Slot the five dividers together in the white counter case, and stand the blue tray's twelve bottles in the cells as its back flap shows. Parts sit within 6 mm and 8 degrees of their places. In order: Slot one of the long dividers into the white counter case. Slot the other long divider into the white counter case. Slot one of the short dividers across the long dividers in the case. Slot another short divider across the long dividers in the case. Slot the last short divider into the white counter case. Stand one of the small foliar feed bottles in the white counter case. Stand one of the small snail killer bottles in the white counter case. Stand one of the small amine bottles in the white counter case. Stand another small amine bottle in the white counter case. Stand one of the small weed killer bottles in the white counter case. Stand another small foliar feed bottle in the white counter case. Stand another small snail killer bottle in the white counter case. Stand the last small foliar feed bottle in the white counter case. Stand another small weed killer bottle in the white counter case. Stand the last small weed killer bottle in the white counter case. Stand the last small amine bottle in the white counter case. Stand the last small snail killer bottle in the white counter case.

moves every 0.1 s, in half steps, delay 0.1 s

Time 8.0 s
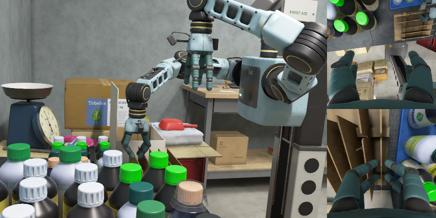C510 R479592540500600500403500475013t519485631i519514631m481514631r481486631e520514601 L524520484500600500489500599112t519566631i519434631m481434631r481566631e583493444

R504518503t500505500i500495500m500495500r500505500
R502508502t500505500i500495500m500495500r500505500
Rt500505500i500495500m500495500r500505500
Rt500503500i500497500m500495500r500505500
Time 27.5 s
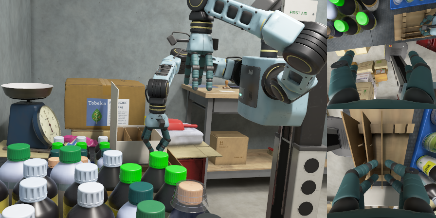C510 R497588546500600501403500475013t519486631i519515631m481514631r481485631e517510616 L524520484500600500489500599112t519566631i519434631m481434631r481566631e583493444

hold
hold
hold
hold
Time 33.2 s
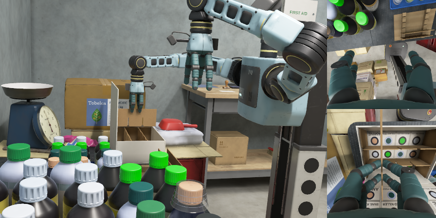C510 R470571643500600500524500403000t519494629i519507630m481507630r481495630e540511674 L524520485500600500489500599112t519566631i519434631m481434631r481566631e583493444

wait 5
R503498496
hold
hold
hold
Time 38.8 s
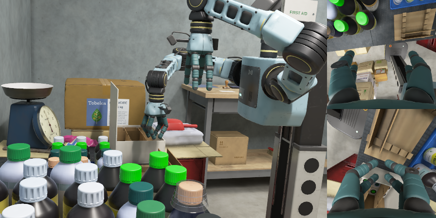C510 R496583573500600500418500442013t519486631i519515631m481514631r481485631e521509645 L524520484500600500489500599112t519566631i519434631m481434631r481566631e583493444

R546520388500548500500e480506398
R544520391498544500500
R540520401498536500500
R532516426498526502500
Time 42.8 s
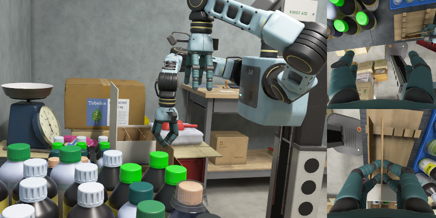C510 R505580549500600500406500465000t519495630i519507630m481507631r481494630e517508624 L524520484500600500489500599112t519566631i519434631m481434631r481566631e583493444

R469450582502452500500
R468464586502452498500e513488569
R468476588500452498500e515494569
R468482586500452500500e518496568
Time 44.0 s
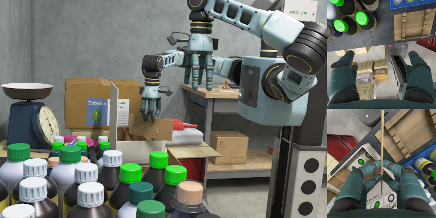C510 R489569589500600500461500408000t519495630i519507630m481507631r481494630e526507656 L524520484500600500489500599112t519566631i519434631m481434631r481566631e583493444

R468502586500450500500t500521488i500468477
R466502588500450500500
R465502592500452500500
R462504597502452500500
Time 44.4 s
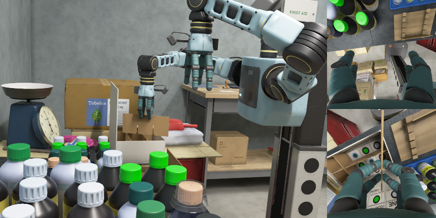C510 R483569603500600500489500401000t519495630i519507630m481507631r481494630e530508663 L524520484500600500489500599112t519566631i519434631m481434631r481566631e583493444

R462506599502454502500
R465506596502458502500
R471506580502466502500e515504519
R478506561500476500500
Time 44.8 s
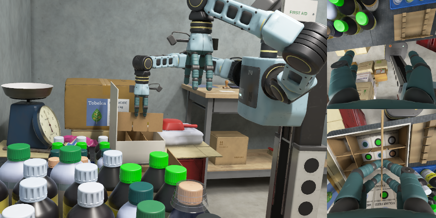C510 R477570618500600500515500401000t519495630i519507630m481507631r481494630e534511669 L524520485500600500489500599112t519566631i519434631m481434631r481566631e583493444

R486504538
R493502519500494500500
hold
hold
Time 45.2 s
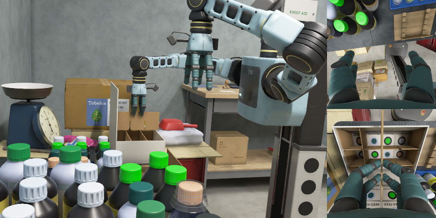C510 R473571626500600499525499403000t519495630i519507630m481507631r481494630e536511671 L524520485500600500489500599112t519566631i519434631m481434631r481566631e583493444

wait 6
R502500498
hold
hold
hold
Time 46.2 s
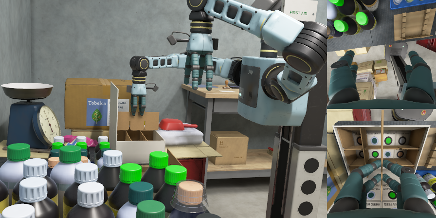C510 R473571626500600500526500403000t519495630i519507630m481507631r481494630e536511671 L524520485500600500489500599112t519566631i519434631m481434631r481566631e583493444

R500500500
R498502500498498500500
R494504497
R492506497i500467476
R492508497
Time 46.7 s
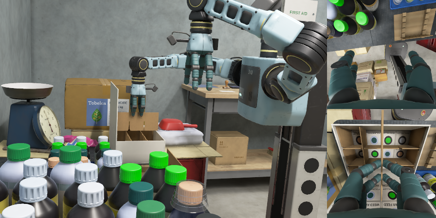C510 R473572626501600499526499404000t519495630i519507630m481507631r481494630e536512670 L524520485500600500489500599112t519566631i519434631m481434631r481566631e583493444

R492510499
R496518499
R500526500
R502540500
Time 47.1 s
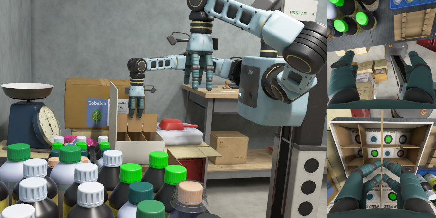C510 R471574626501600499526499404000t519495630i519507630m481507631r481494630e534512669 L524520485500600500489500599112t519566631i519434631m481434631r481566631e583493444

R504550501
R504564501
R504574501
R502578500t500520488r500531477
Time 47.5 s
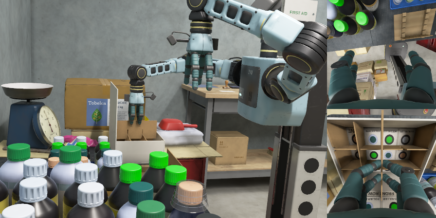C510 R471583626501600499526499404000t519495630i519507630m481507631r481494630e534515669 L524520485500600500489500599112t519566631i519434631m481434631r481566631e583493444

R502576500e489524490
R502566500e491516491
R502550500
R502530500
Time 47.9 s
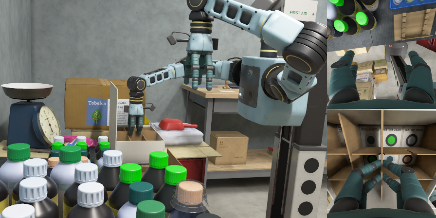C510 R471595626501600499526499404000t519495630i519507630m481507631r481494630e533519668 L524520485500600500489500599112t519566631i519434631m481434631r481566631e583493444

hold
hold
hold
Rt500510495i500482490m500482490r500517490
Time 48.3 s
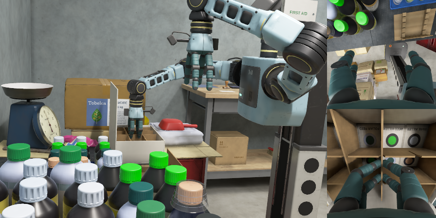C510 R471598626500600499526499404000t519495630i519507630m481507631r481494630e532520667 L524520485500600500489500599112t519566631i519434631m481434631r481566631e583493444

R502496502t501500500i500501500m500499500r500499500
R502478502t500498500i500502500m500502500r500498500
R504456501500502500500t500496500i500504500m500504500r500497500
R509428491500510500500t500493500i500506500m500506500r500495500
R515412480500520500500t500493500m500506500r500494500
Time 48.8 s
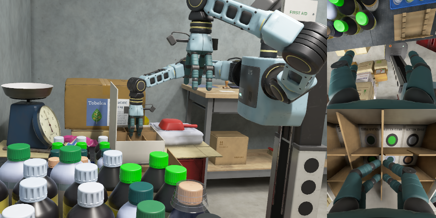C510 R471594626500600499526499403004t519491631i519511631m481510631r481491631e533519668 L524520485500600500489500599112t519566631i519434631m481434631r481566631e583493444

R527408460500532500500t500496500i500503500m500504500r500496500
R535416443500540498500
R544436426500546498500r500499500e494470489
R547456418500548498500
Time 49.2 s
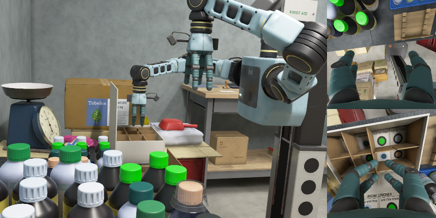C510 R475580619500600499508499400013t519486631i519515631m481515631r481486631e534515669 L524520485500600500489500599112t519566631i519434631m481434631r481566631e583493444

R550476417500548498500
R548490416500548498500
R547500420500548500500
R545506422498548500500
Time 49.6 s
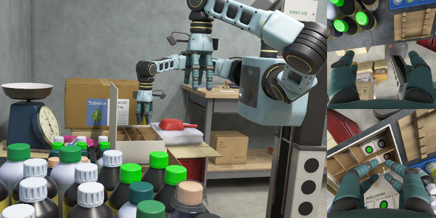C510 R483575605500600500481500402013t519486631i519515631m481515631r481486631e531511666 L524520485500600500489500599112t519566631i519434631m481434631r481566631e583493444

R544508424498548500500e477496466
R544510424498550500500e476492462
R544512424500550500500
R544514426500550500500
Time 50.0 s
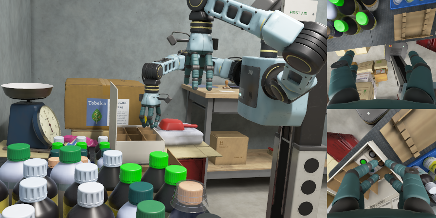C510 R490577593500600499455499411013t519486631i519515631m481515631r481486631e528511660 L524520485500600500489500599112t519566631i519434631m481434631r481566631e583493444

R544516426500548500500
R544516426498548500500
R546516424498548500500
R546516424498548500500e477500442
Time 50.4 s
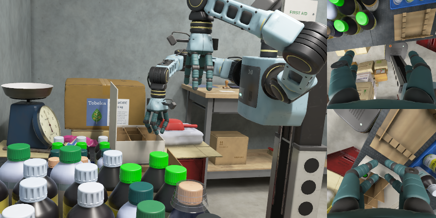C510 R497580580500600500432500426013t519486631i519515631m481515631r481486631e523510652 L524520484500600500489500599112t519566631i519434631m481434631r481566631e583493444

R547518422498548500500
R547520418500548500500
R550522413500548500500
R553524411500548500500
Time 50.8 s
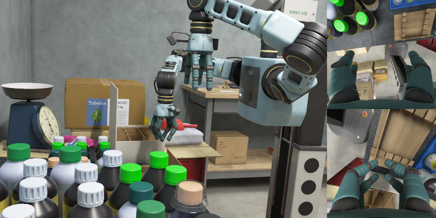C510 R504583567500600500415500448013t519486631i519515631m481515631r481486631e520511642 L524520484500600500489500599112t519566631i519434631m481434631r481566631e583493444

R552524413498544500500
R547524422498538500500e492508426
R538520439498528500500e495506441
R527516458498518500500
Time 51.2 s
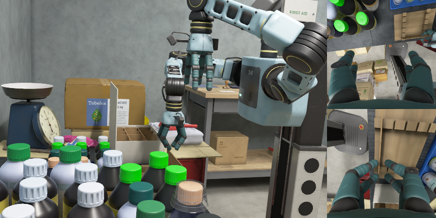C510 R512587553500600500405500470013t519486631i519515631m481515631r481486631e517513628 L524520484500600500489500599112t519566631i519434631m481434631r481566631e583493444

R518508478
R509504491
hold
hold
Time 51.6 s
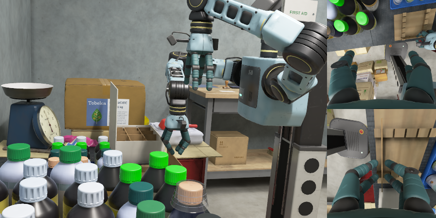C510 R515589549500600500403500475013t519486631i519515631m481515631r481486631e517513623 L524520484500600500489500599112t519566631i519434631m481434631r481566631e583493444

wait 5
R499500504
hold
hold
R501498504
hold
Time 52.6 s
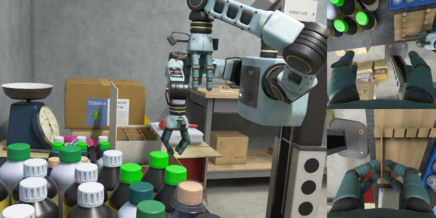C510 R515589549500600500403500475013t519486631i519515631m481515631r481486631e517514623 L524520484500600500489500599112t519566631i519434631m481434631r481566631e583493444

hold
hold
R502510502
R500520502
R500530502
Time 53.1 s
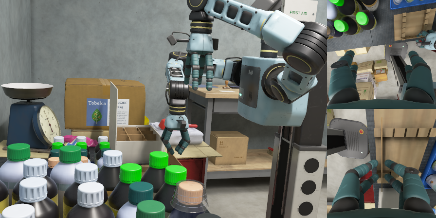C510 R515589549500600500403500475013t519486631i519515631m481515631r481486631e517514623 L524520484500600500489500599112t519566631i519434631m481434631r481566631e583493444

R500534502t500504500i500496500m500495500r500504500
R502530502
R502522502t500504500i500496500m500495500r500504500
R502512502500502502500t500504500i500496500m500495500r500505500
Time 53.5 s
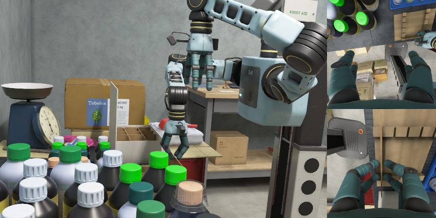C510 R514594549500600500403500475008t519488631i519512631m481512631r481488631e516516622 L524520484500600500489500599112t519566631i519434631m481434631r481566631e583493444

Rt500504500i500496500m500495500
Rt500504500i500496500m500495500r500505500
R502500502500500500500t500499500i500495500m500500499r500499500
R502500502t500508496i500488494m500487493r500512494
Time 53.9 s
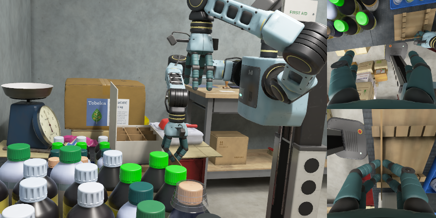C510 R514596549500600500403500476001t519492631i519509631m481508632r481492631e516517622 L524520484500600500489500599112t519566631i519434631m481434631r481566631e583493444

Rt500516491i500476486m500474485r500525485
R502488502t500523486i500469477m500467477r500534476
R502468502r500533477
R501442504500494500500
